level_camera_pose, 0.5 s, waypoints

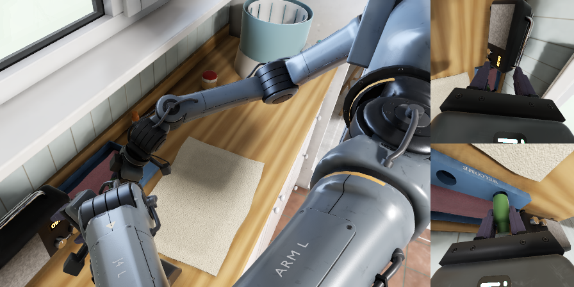R -226 765 617, -49 87 -11, 23 1 -97, 31. L -241 602 393, -64 71 31, -64 -71 30, 52. Base. Camera 838, 4 68 73, 100 -6 0
R444691404451587489523501403031 L440651348436571531436429530052 B500500500

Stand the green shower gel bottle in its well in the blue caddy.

R443694404451587489523501403027 L440650348
